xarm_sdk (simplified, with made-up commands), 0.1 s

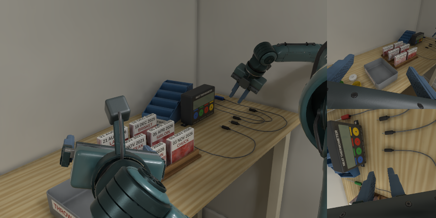R 461 -325 160, 48 -12 -87, -88 -4 -48, 27. L 365 467 358, 73 -65 -22, -68 -67 -28, 110. Base. Camera 35 808 620, 51 -77 -39, -84 -54 -3
right.set_servo_cartesian([461.1, -325.3, 159.8, -151.3, -7.3, -91.6])
right.set_gripper_position(205)
left.set_servo_cartesian([365.2, 466.6, 357.5, -127.8, -69.1, -95.8])
left.set_gripper_position(850)
base.move(0.0, 0.0, 0.0)

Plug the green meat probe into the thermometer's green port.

right.set_servo_cartesian([462.6, -330.6, 147.7, -152.8, -11.1, -83.4])
left.set_servo_cartesian([365.2, 466.7, 357.5, -127.8, -69.1, -95.8])
base.move(-0.1, -0.1, 0.0)
